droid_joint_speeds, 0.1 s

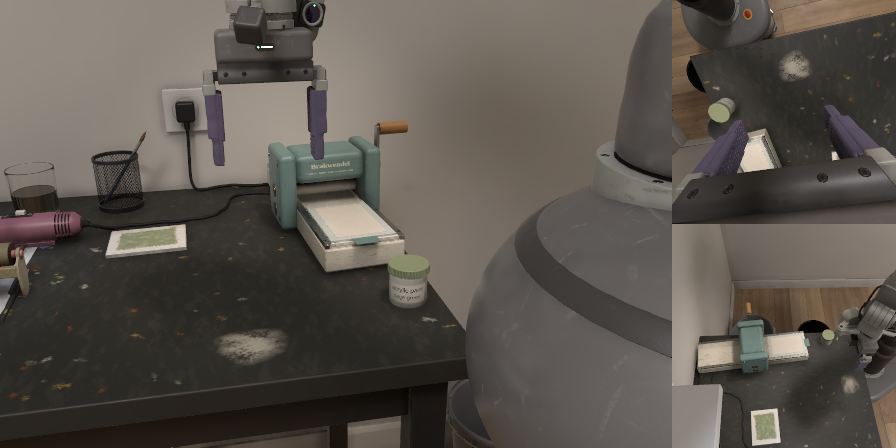R joints -30 34 11 119 -13 28 50, 359 266 218, 0 0 -100, 0 100 0, 94. Torso joints 214. Camera -283 313 379, 92 -17 -36, -19 -98 -1

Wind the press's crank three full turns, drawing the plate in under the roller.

[0.10, -0.10, -0.05, 0.13, -0.21, -0.17, -0.25, 0.00, 0.000]
